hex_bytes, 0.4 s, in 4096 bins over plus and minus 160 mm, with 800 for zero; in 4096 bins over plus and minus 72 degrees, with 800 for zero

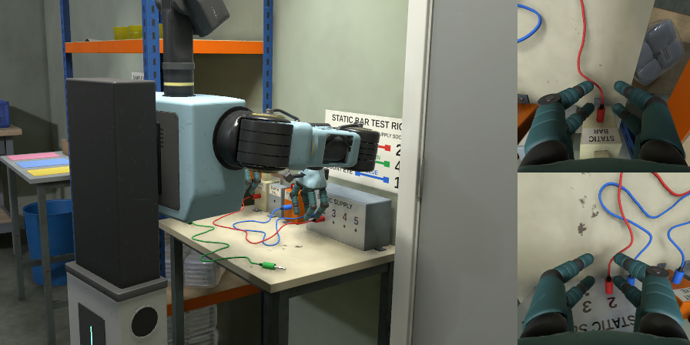R 137 425 1558, -8 99 13, -53 -15 84, 26, tips 19 -21 131, 19 21 131, -19 22 131, -19 -21 131. L -49 422 1835, -9 99 8, -65 -12 75, 27, tips 19 21 131, 19 -22 131, -19 -22 131, -19 22 131. Base. Camera 1326, 0 20 98, 100 -1 0

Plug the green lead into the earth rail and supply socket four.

B2F6517F98327E09E3C4B800800800800800800800800800800800800ADD82E84C84483551CC41800800800800800800800800800800800800800800800
